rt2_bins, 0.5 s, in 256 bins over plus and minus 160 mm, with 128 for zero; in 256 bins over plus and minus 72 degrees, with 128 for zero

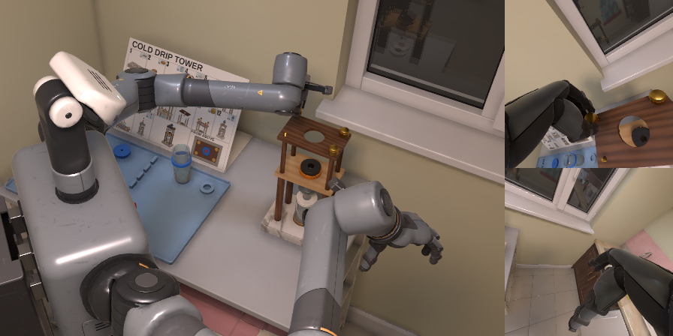R 543 -225 1336, 0 0 -100, 100 0 0, 96, tips 17 -13 122, 29 106 123, 6 107 125, -18 107 121. L 645 345 1186, 0 0 -100, -58 -82 0, 16, tips 16 -29 123, 25 -63 125, 6 -61 125, -14 -43 57. Base. Camera -13 -780 2315, 30 62 -72, 91 -40 3

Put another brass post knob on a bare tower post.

0 128 128 128 128 128 128 0 128 128 128 128 128 128 128 128 128 128 128 128 129 127 125 128 128 129 251 128 128 128 128 128 128 128 128 128 128 128 128 128 128 128
